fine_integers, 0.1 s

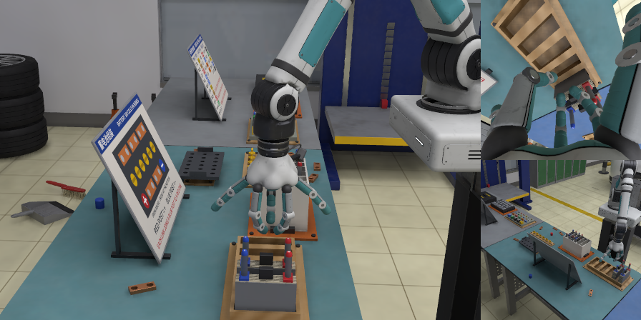R 479 225 154, 0 -1 -100, 8 100 -1, 30, tips 0 -23 147, 113 -36 129, 14 19 147, -13 18 147, -113 -37 129. Base. Camera 587 1311 684, -4 -94 -34, -100 4 1
47897,22493,15369,-1269,-31383,135,3009,0,-2304,14681,11255,-3649,12879,1359,1888,14658,-1341,1848,14662,-11252,-3679,12903,0,0,0

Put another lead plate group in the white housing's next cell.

48862,27227,14846,-1258,-31390,-15,2991,0,-2274,14686,11213,-3662,12915,1341,1900,14665,-1373,1932,14663,-11242,-3685,12911,-8,-11,0
